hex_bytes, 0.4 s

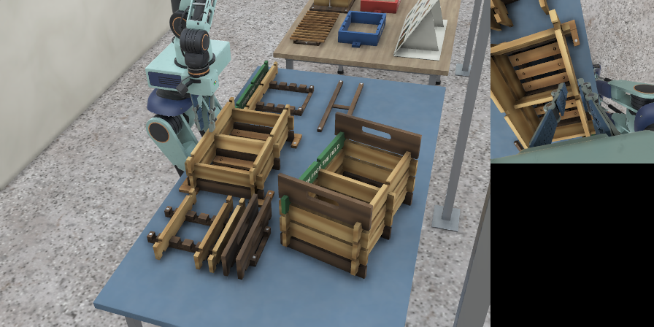R -189 979 1482, 0 100 -1, -94 1 34, 26. Base. Camera 1944, -4 61 79, 100 7 0

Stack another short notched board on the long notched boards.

C3C7A57847F4807802CF0800800800
